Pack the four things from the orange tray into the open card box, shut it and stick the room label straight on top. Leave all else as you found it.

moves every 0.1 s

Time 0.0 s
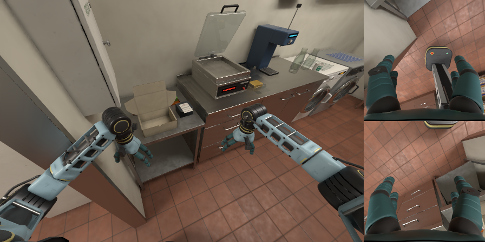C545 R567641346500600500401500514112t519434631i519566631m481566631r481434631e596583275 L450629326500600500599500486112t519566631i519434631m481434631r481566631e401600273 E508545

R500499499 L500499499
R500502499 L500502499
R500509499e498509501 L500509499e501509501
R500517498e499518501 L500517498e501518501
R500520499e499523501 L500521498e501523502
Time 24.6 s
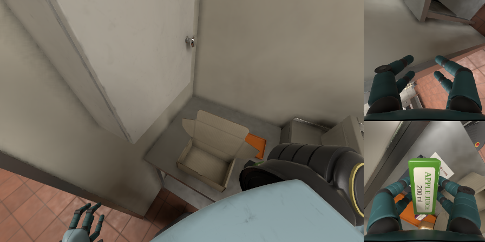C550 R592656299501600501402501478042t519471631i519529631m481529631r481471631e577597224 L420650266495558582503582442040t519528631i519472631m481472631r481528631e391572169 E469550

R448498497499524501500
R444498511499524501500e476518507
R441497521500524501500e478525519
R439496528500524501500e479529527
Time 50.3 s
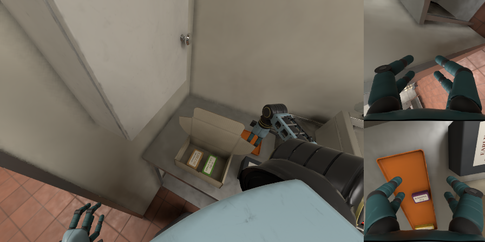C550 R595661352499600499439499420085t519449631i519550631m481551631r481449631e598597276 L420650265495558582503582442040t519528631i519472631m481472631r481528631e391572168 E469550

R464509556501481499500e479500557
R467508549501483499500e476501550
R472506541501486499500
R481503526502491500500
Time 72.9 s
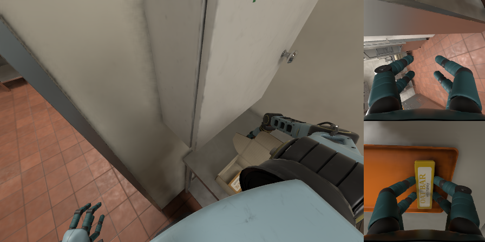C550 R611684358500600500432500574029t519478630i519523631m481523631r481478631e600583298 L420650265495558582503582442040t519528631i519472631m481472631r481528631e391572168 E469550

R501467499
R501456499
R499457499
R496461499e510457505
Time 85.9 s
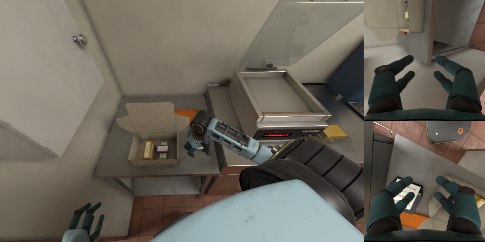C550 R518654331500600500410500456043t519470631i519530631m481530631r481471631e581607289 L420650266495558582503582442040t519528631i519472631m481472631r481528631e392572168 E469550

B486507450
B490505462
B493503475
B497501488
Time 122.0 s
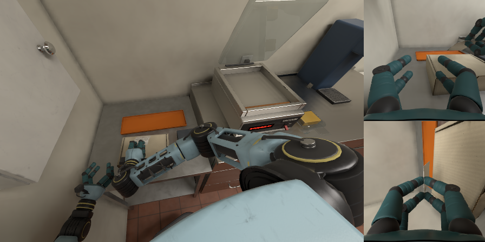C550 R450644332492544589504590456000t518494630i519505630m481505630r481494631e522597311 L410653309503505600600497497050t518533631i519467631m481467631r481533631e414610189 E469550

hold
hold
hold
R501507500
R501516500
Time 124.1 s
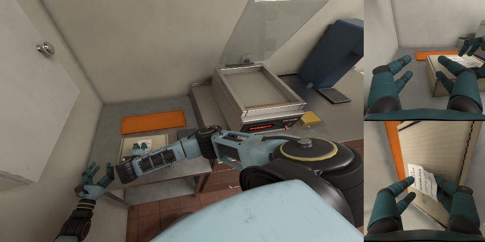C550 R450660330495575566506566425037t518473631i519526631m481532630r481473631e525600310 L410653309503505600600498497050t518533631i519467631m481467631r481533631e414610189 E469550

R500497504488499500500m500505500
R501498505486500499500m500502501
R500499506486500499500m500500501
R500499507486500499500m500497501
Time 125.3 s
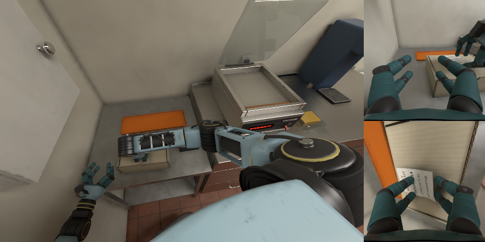C550 R450660333497591541508541409038t518473631i519527631m481526631r481473631e527597314 L410653309503505600600497497050t518533631i519467631m481467631r481533631e414610189 E469550

hold
hold
R500499500m500501500
R498499500
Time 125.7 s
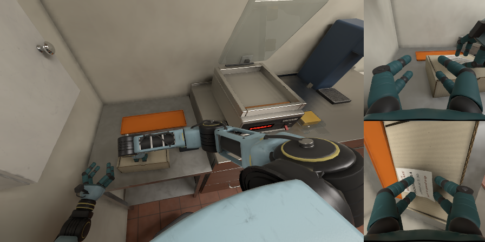C550 R450660333497591541508541409038t518473631i519527631m481525631r481473631e527597313 L410653309503505600600498497050t518533631i519467631m481467631r481533631e414610189 E469550

R496499500
R495500499m500501500
R495500499
R496499499m500501500
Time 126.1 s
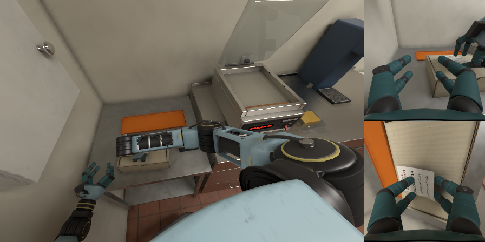C550 R448660333497591541508541409038t518473631i519527631m481526631r481473631e525597313 L410653309503505600600498497050t518533631i519467631m481467631r481533631e414610189 E469550

R498499500
hold
Rm500501499
hold
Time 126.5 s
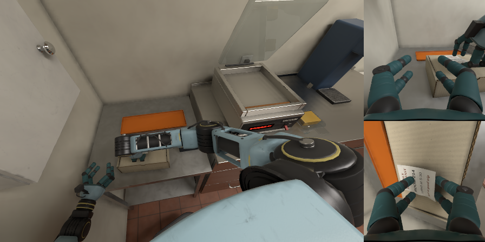C550 R447660334497591541508541409038t518473631i519527631m481527631r481473631e524597313 L410653309503505600600497497050t518533631i519467631m481467631r481533631e414610189 E469550

hold
hold
hold
R501500500496500500500
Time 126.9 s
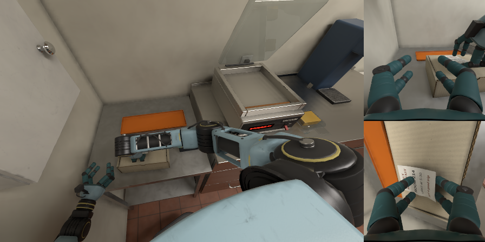C550 R447660334497591541508541409038t518473631i519527631m481528630r481473631e524597313 L410653309503505600600497497050t518533631i519467631m481467631r481533631e414610189 E469550

R501501501491500499500m500500501
R501502503485500499500
R501503504482500498500
R501504504480500499500
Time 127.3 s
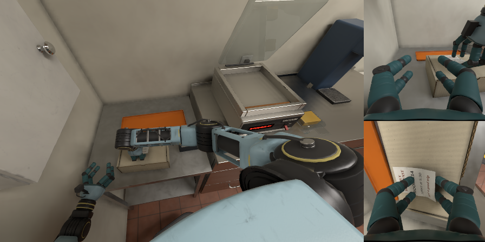C550 R447661334498596527509527404038t518473631i519527631m481528631r481473631e523596313 L410653309503505600600497497050t518533631i519467631m481467631r481533631e414610189 E469550

R500504504481500499500m500499500
R501503503483500499500
R501502502486500499500
R501502501489500499500
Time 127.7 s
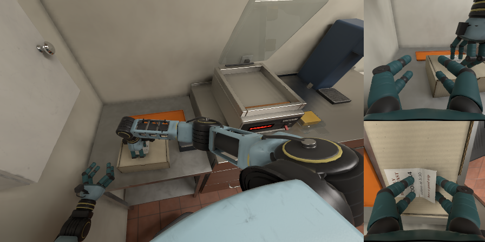C550 R447662335499600506509506401038t518473631i519527631m481528631r481473631e520594313 L410653309503505600600497497050t518533631i519467631m481467631r481533631e414610189 E469550

R501502501490500499500m500499500
R501502501490500499500
R501502501490500499500t500494500i500506500m500505500r500494500
R501502501491500499500t500489500i500511500m500512500r500489500
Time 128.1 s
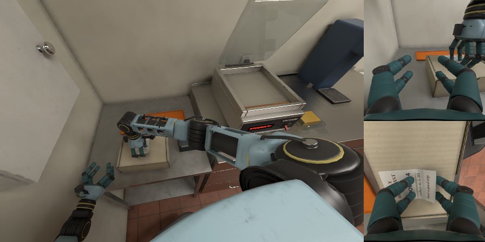C550 R447663335501600494509493401040t518472631i519528631m481528631r481472631e516592312 L410653309503505600600498497050t518533631i519467631m481467631r481533631e414610189 E469550

R501502500493500500500m500513499
R501502498t500492500m500514499r500489500
R502503496t500492500m500511499r500489500
R502503497t500493500m500502500r500490500
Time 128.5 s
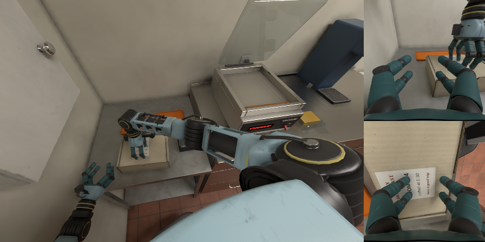C550 R446663335501599488509488401057t519464630i519537631m481541631r481465631e514591312 L410653309503505600600498497050t518533631i519467631m481467631r481533631e413610189 E469550

R502503497500500500500t500494501m500498501
R502503497t500495501r500493501
R502503497501500500500t500495501m500498500r500493501
R502504497
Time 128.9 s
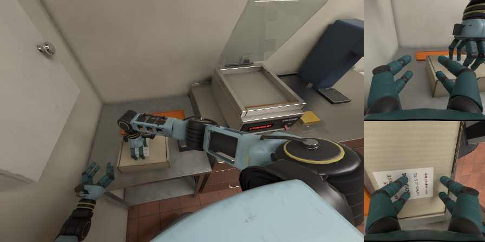C550 R446663334501599489509489401061t519461631i519538631m481539631r481460631e515592312 L410653309503505600600498497050t518533631i519467631m481467631r481533631e413610189 E469550

R502504497501500500500r500496500
R502504500502500500500t500499500i500498500m500498500r500499500
R501505504505500500500t500506500i500492500m500492500r500509500
R501506511508500501500t500512499i500484498m500484498r500517498
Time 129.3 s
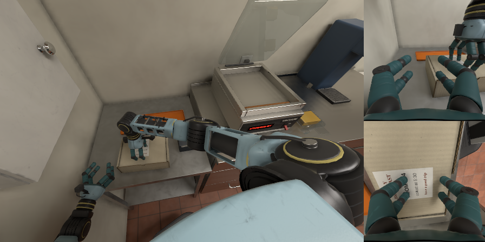C550 R446664334501600493508493401058t519462631i519536631m481536631r481461631e516592312 L410653309503505600600498497050t518533631i519467631m481467631r481533631e413610189 E469550

R500507517510500501500t500514498i500482497m500482497r500520497
R500506521508500501500t500506499i500492498m500491498r500512498
R500504522t500497500i500502500m500501500r500501500
R500503521t500491502i500508502m500508502r500493502
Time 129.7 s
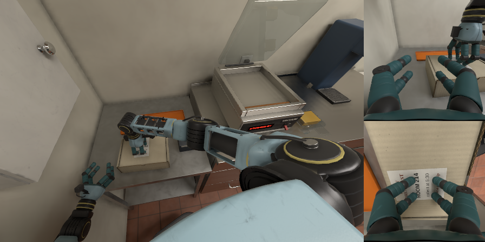C550 R446665340500600502508502400033t519475629i519524629m481523629r481477629e515591312 L410653309503505600600498497050t518533631i519467631m481467631r481533631e413610189 E469550

R500503519t500491502i500508502m500509502r500491502
R501503513i500506501m500507501r500492501
R502504508t500494501i500504500m500505500r500493501
Ri500502500m500503500r500494501
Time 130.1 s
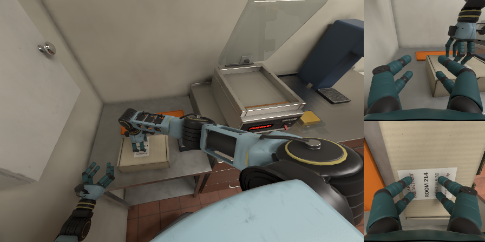C550 R445664345500600502508502400048t519470630i519534631m481533631r481470630e512589312 L410653309503505600600497497050t518533631i519467631m481467631r481533631e414610190 E469550

Rt500494501i500501500m500502500r500495501
Ri500501501m500502501r500495501
R503503501t500495501r500495501
R503495501501500500500i500501500
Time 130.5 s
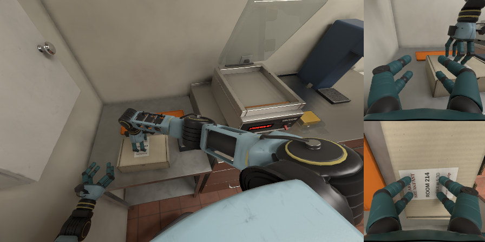C550 R445664345500600503508503400053t519467631i519535631m481535631r481467631e512589312 L410653309503505600600498497050t518533631i519467631m481467631r481533631e414610190 E469550

R504486500502500500500t500496500i500501500m500502500r500496500
R508474496504500500500t500496500i500502500m500503500r500496500
R515466490504500500500t500495500i500505500m500505500r500494500e533503517
R529466480t500494500i500507500m500506500r500493500e545506519
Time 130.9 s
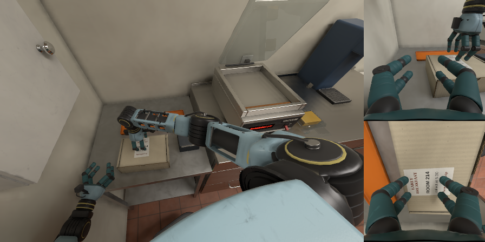C550 R448657344500600506508506401060t519461631i519537631m481538631r481463631e520590315 L411653309503505600600497497050t518533631i519467631m481467631r481533631e414610188 E469550

R541470473m500506500e553507517
R549474468m500504500
R552477467
R552478466
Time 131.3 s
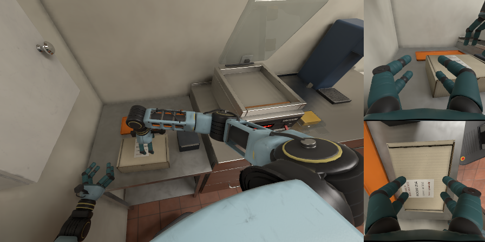C550 R462647334499600508508508401069t519457631i519543631m481543631r481457631e538593320 L410653309503505600600498497050t518533631i519467631m481467631r481533631e414610189 E469550

R552478466
R551478465
R550478466
R546481469499500499500
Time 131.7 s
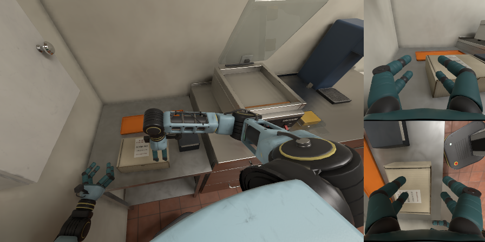C550 R479640323498600508508508401070t519457631i519543631m481543631r481457631e556593321 L410653309503505600600498497050t518533631i519467631m481467631r481533631e413610189 E469550

R539484474
R525490483
hold
hold
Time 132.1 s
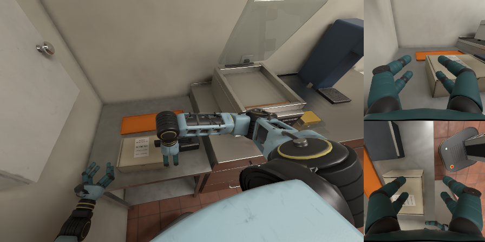C550 R488635316499600508508508401070t519457631i519543631m481543631r481457631e564591320 L410653309503505600600498497050t518533631i519467631m481467631r481533631e413610189 E469550

hold
hold
hold
hold
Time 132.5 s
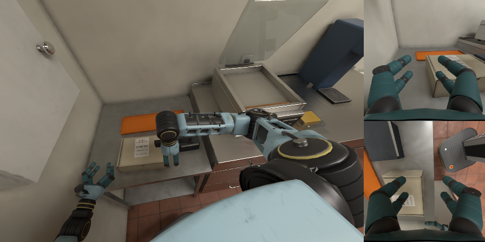C550 R489636316499600507508507401070t519457631i519543631m481543631r481457631e564591320 L410653309503505600600498497050t518533631i519467631m481467631r481533631e413610189 E469550

hold
R501499499
hold
hold
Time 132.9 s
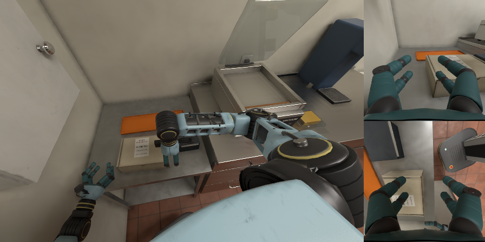C550 R489635316499600507508507401070t519457631i519543631m481543631r481457631e564591320 L410653309503505600600498497050t518533631i519467631m481467631r481533631e413610189 E469550

R501500499
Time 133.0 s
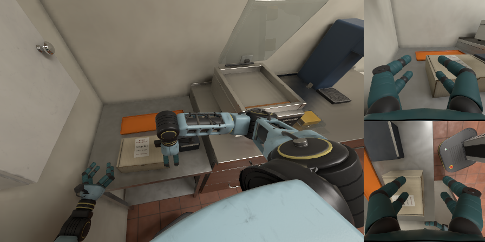C550 R489635316499600507508507401070t519457631i519543631m481543631r481457631e564591320 L410653309503505600600498497050t518533631i519467631m481467631r481533631e413610189 E469550

done
